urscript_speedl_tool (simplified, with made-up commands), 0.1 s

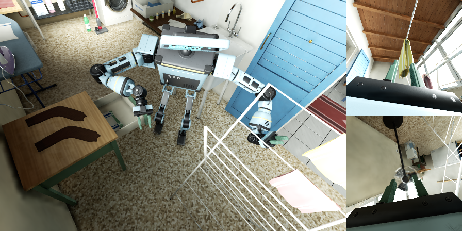R -76 839 517, 22 43 -87, 97 0 24, 43. L 684 773 437, 20 -85 -48, -78 15 -60, 31. Base. Camera 1806, 8 81 59, 100 -10 0

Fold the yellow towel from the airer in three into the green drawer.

right: speedl(in_tool([0.000, 0.000, 0.000, 0.00, 0.00, 0.00]), a=5)
right: rq_move(155)
left: speedl(in_tool([0.000, 0.000, 0.000, 0.00, 0.00, 0.00]), a=5)
left: rq_move(183)
set_base([0.086, 0.080, 0.01])
